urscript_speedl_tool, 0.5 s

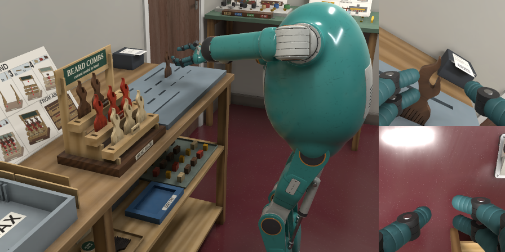R 552 1094 1985, -1 100 2, -38 1 -93, 21, tips 0 -20 146, 12 18 146, -12 18 146. L -56 598 1998, -89 11 44, 34 -49 80, 45, tips 0 32 145, 12 -31 146, -12 -30 147. Base. Camera 1586, 0 43 90, 100 1 0

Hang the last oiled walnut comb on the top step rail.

speedl(in_tool([0.000, 0.000, 0.000, 0.00, 0.00, 0.00]), a=5) # right
rq_move(212) # right
set_thumb([0.000, 0.000, 0.000]) # right
set_index([0.000, 0.000, 0.000]) # right
set_middle([0.000, 0.000, 0.000]) # right
speedl(in_tool([0.000, 0.000, 0.000, 0.00, 0.00, 0.00]), a=5) # left
rq_move(163) # left
set_thumb([0.000, 0.000, 0.000]) # left
set_index([0.000, 0.000, 0.000]) # left
set_middle([0.000, 0.000, 0.000]) # left
set_base([0.000, 0.003, 0.000])
